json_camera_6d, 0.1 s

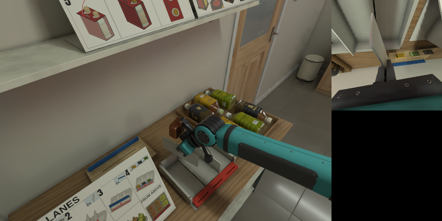R 60 164 764, -40 43 81, -61 53 -59, 2. Camera 769, -7 -77 -63
{"arm": {"position": [0.060, 0.164, 0.764], "rotation": [0.683, 0.729, -0.054, -0.612, 0.530, -0.586], "gripper": 0.002}}

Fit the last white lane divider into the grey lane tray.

{"arm": {"position": [0.102, 0.186, 0.750], "rotation": [0.565, 0.812, -0.145, -0.763, 0.447, -0.467], "gripper": 0.000}}
